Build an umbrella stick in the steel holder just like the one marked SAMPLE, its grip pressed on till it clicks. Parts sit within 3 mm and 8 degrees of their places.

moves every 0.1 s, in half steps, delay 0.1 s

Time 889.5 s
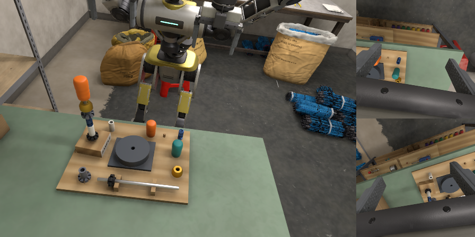C543 R461575423500600500598500482110e418535480 L539585416500600500598500482110e600542452

hold
B505500502
B517500508
B532500515
B546501521
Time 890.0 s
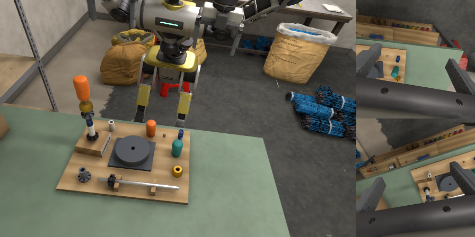C543 R461575419500600500599500483110e418535477 L540584412500600500599500483110e600542450

B554501524
B556501525
B552501524
B543501520
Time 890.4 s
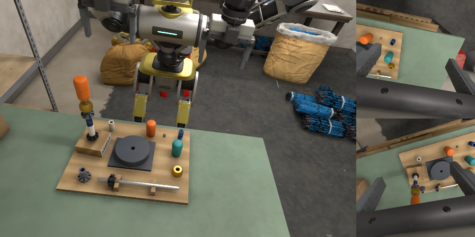C543 R465575393500600500600500490110e417535449 L543585392500600500600500491110e601542436

B529501513
B513500506
hold
hold
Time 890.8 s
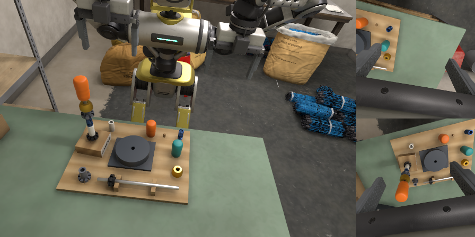C543 R467575380500600500600500494110e418535432 L546585382500600500600500494110e602542426

hold
hold
hold
hold
R470500503 L479520476494518499460
